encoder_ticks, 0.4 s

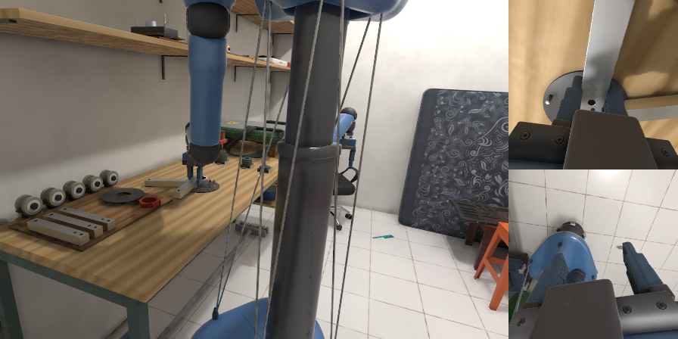R joints 69 -2 115 0 -113 -34, 199 -523 127, 0 0 -100, -57 -82 0, 76. L joints -17 4 95 0 -99 151, 444 107 52, 0 0 -100, 71 70 0, 30. Torso joints 720. Base. Camera -716 576 483, 80 -53 -29, -54 -84 5
2831,2023,3359,2048,761,1657,76,1859,2091,3126,2047,925,3768,30,720,0,0,2048

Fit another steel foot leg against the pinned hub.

2831,2023,3358,2048,761,1656,76,1856,2093,3117,2045,931,3775,0,720,0,0,2048
